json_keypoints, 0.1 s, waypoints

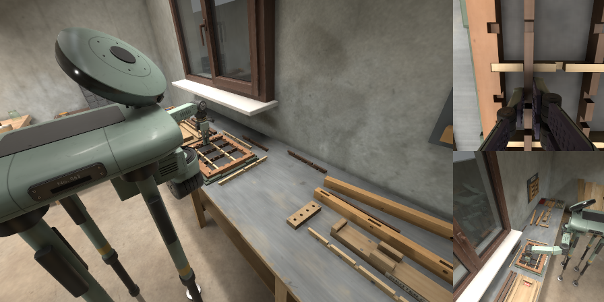R 543 496 48, -1 1 -100, 1 -100 -1, 9. Base. Camera 89 -610 672, 41 75 -52, 84 -53 -12
{"arm": {"points": [544.0, 494.7, 167.8, 543.2, 510.7, 48.0, 543.5, 481.7, 47.6]}, "base": [0.0, 0.0, 0.000]}

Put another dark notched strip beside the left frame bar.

{"arm": {"points": [544.3, 495.8, 165.4, 543.2, 506.9, 45.5, 543.4, 486.5, 45.3]}, "base": [0.5, 0.2, -0.001]}
